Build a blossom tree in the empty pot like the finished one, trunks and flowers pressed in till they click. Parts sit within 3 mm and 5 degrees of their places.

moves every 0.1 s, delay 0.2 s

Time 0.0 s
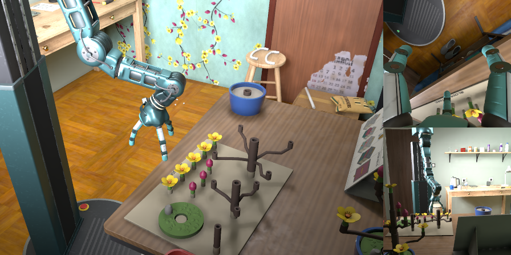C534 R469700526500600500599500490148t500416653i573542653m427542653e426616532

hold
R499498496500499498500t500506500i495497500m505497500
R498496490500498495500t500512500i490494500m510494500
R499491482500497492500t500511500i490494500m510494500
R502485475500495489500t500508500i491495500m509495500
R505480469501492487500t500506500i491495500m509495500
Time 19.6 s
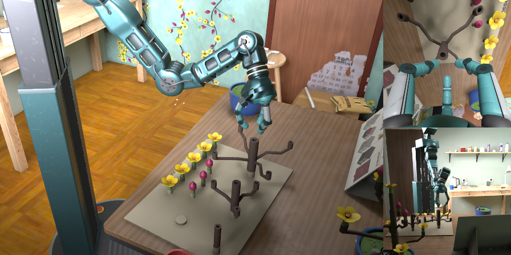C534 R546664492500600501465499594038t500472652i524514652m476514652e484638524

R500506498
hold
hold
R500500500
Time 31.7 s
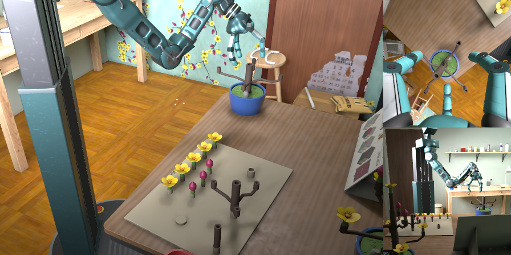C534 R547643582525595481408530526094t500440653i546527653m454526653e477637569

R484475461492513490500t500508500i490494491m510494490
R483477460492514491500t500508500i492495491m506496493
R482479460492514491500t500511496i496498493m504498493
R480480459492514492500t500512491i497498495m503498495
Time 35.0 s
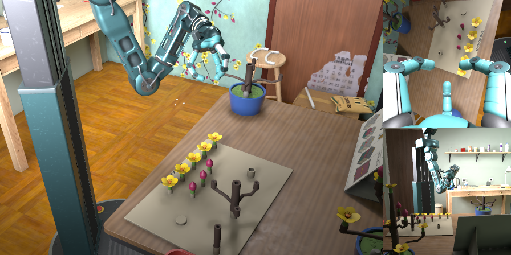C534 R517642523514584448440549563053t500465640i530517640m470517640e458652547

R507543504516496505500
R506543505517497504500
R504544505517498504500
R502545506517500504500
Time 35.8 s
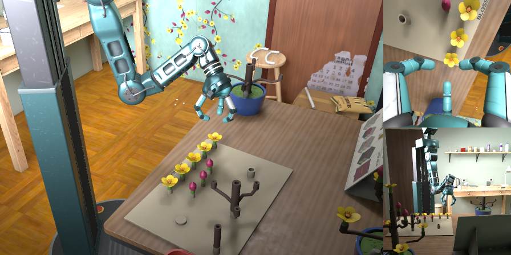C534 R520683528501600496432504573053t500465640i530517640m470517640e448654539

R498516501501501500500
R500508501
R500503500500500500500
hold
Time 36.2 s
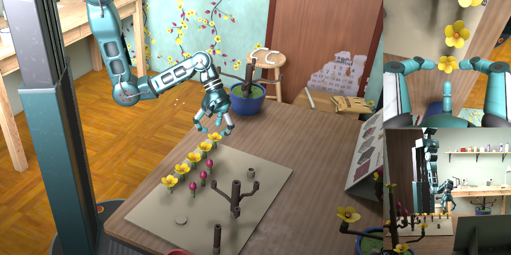C534 R519690529500600500434500575053t500465640i530517640m470517640e446655538

hold
hold
R499507501
R499515501
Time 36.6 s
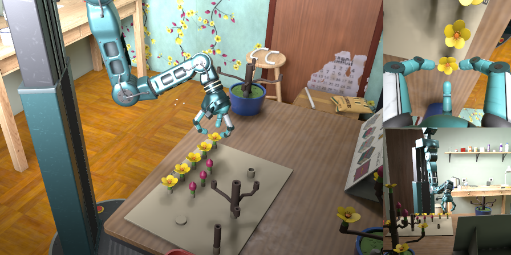C534 R520691529500600500434500575053t500465640i530517640m470517640e446655538

R499520501
R500520500t500503498i498499497m503498497
R500518500t500506497i496498497m505497497
R499514500i496498497
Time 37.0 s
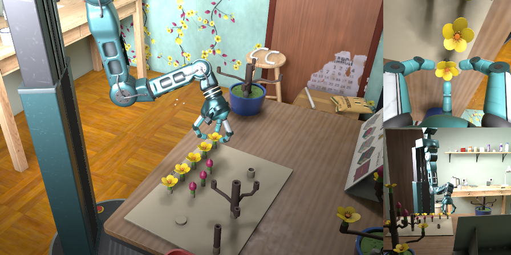C534 R519699529500600500434500575049t500467639i529517638m471517638e443655538

R499509500i496498499m503498499
R500505500i496497499m505497499
Ri495497500
Rt500502500m504497500
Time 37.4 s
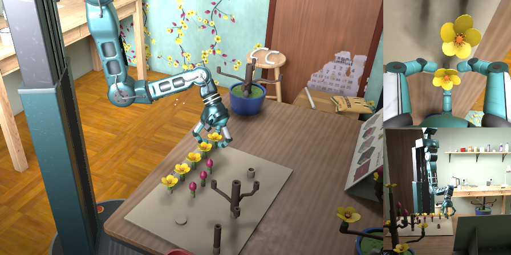C534 R519703529500600500434500575039t500471637i524514636m477513636e442655538

Rt500506500i496498500m504498500
Ri496497500m504498500
Rt500504500i496497500m504498500
Rt500504500i496497500m504498500
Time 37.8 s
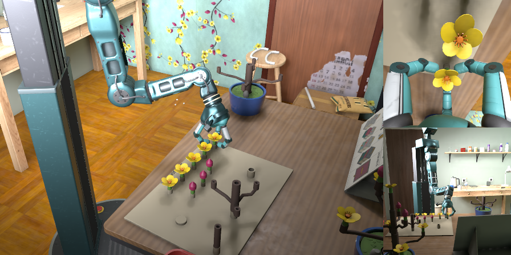C534 R519703529500600500434500575029t500476637i520511636m481511636e442655538

Rt500504500i496497500m504498500
Rt500504500i496497500m504498500
Rt500504500i496497500m504498500
Rt500505500i495497500m504498500
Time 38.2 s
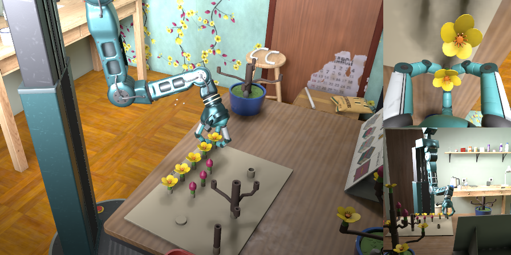C534 R519703529500600500434500575018t500481637i514508637m486508636e442655538

Rt500505500i495497500m504498500
Rt500505500i495497500m504497500
Rt500500499i499499499m501500499
Rt500503497i494497495m505497496
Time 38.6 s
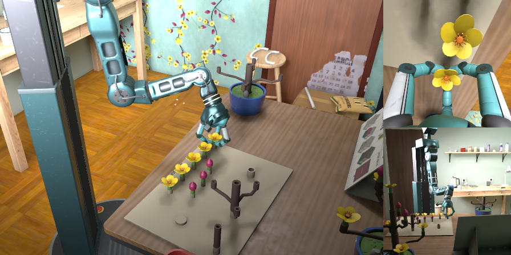C534 R519702529500600500434500575009t500486638i510506638m489506637e442655538

Rt500507494i490494491m510494491
Rt500510493i487492489m514492489
R500499500m513493490
R500494500
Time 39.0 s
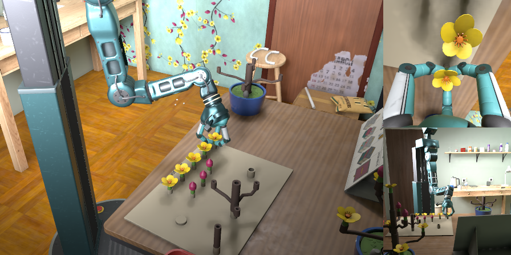C534 R519703529500600500434500575007t500487635i509505636m490506636e442655538

R500488500
R500481500
R501475501500499500500
R504470508500495500500
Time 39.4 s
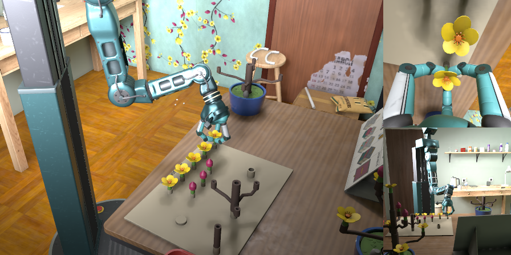C534 R519698529500600500434500575007t500487635i509505636m490506635e443655538

R507468517500491501500
R512468527500488501500
R516469535500486500500
R518471540500486500500
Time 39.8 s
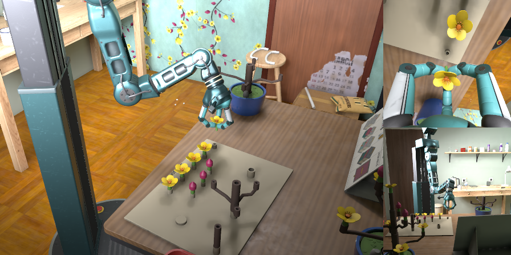C534 R523682538500600500423500564007t500487635i509505636m490506635e450654540

R518473542501486501500
R519475543501486500500
R519477543500486500500
R520477543500486500500
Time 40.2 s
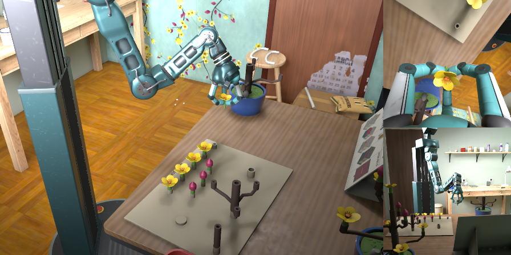C534 R530672554500600500413500549007t500487635i509505636m490506635e462650546

R520477544501486500500
R519479544501486500500
R519479544501485500500
R520480544500485500500
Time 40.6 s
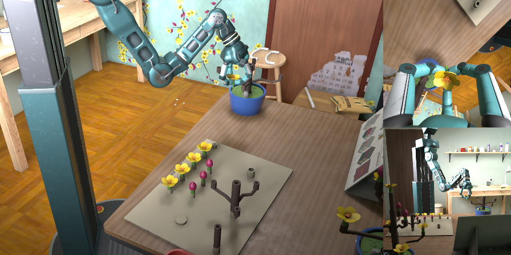C534 R540661576500600500403500526007t500487635i509505636m490506635e474643556

R520480545500486500500
R520481545501486499500
R520482545501486499500
R520483545501486500500
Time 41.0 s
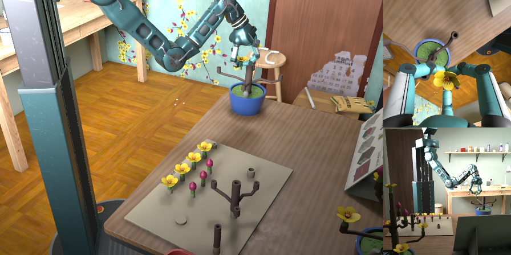C534 R548654593500600499400500507007t500487635i509505636m490506635e483633567

R520483546501486500500
R521486546501486499500
R521489546501486499500
R519495542501487499500
